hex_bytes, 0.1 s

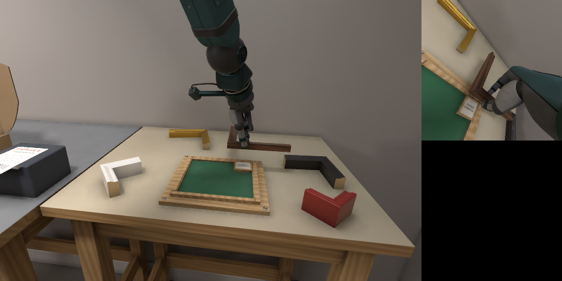R 94 221 563, 21 97 -14, 31 7 95, 8, tips 16 30 124, 15 62 126, 7 45 64. Camera 296, 1 36 93, 100 -2 0

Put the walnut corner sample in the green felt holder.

8776E87FD7E67F480AFFF800800800800800800800800800
